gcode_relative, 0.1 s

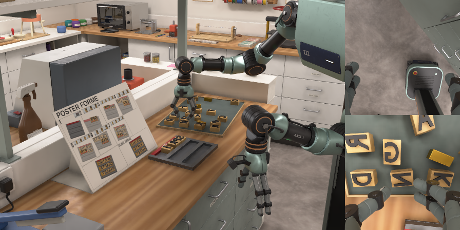R 451 -493 66, 0 0 -100, -82 57 0, 34, tips 0 -26 146, 12 25 147, -12 25 147. L 497 281 107, 0 0 -100, 0 -100 0, 126, tips 0 75 145, 12 -74 147, -12 -74 147. Base. Camera 1017 1224 760, -27 -89 -36, -96 29 0

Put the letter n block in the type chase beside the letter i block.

T1 G91 G1 X-0.3 Y-0.5 Z-0.3 A0.0 B0.0 C0.0 S33.6
